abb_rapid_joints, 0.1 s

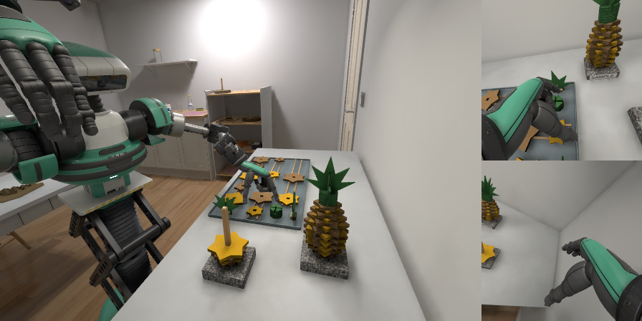R joints 120 48 -69 83 -101 99 -147, 548 -248 429, 0 0 -100, 100 0 0, 96, tips 15 -12 123, 21 106 124, 4 106 125, -13 107 122, -28 104 102. L joints 57 57 -55 115 34 -76 96, 560 208 86, 24 -32 -92, -81 -59 -1, 64, tips 15 7 124, 15 -100 125, 6 -43 74, -10 -40 66, -21 -40 59. Torso joints 252. Base. Camera 887 -351 468, -54 76 -35, 83 56 -7
T_ROB_R: MoveAbsJ [119.5,47.5,-69.4,83.5,-100.8,98.6,-146.6], vmax, fine, tool0;
T_ROB_R: g_MoveTo 96.0;
T_ROB_R: Set_thumb [15.0,-12.0,123.1];
T_ROB_R: Set_index [21.1,105.6,124.2];
T_ROB_R: Set_middle [4.0,106.3,125.3];
T_ROB_R: Set_ring [-12.5,106.7,121.6];
T_ROB_R: Set_little [-28.1,104.4,102.2];
T_ROB_L: MoveAbsJ [56.5,56.9,-54.9,115.4,33.8,-76.1,96.3], vmax, fine, tool0;
T_ROB_L: g_MoveTo 63.6;
T_ROB_L: Set_thumb [14.7,6.9,124.2];
T_ROB_L: Set_index [15.0,-100.0,125.4];
T_ROB_L: Set_middle [6.1,-43.3,74.3];
T_ROB_L: Set_ring [-9.8,-40.3,66.0];
T_ROB_L: Set_little [-21.0,-39.6,59.1];
Set_torso [252.2];
Set_base [0.0,0.0,0.0];

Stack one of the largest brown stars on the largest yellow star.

T_ROB_R: MoveAbsJ [119.8,47.4,-69.3,83.3,-100.8,98.8,-146.7], vmax, fine, tool0;
T_ROB_R: Set_thumb [14.9,-12.0,123.1];
T_ROB_L: MoveAbsJ [54.3,64.5,-52.7,115.6,36.1,-73.4,97.8], vmax, fine, tool0;
T_ROB_L: g_MoveTo 63.0;
T_ROB_L: Set_thumb [14.8,6.5,124.2];
T_ROB_L: Set_middle [6.1,-43.3,74.4];
T_ROB_L: Set_ring [-9.8,-40.3,65.7];
T_ROB_L: Set_little [-20.8,-39.5,59.1];
Set_torso [250.5];
Set_base [0.0,0.1,0.0];
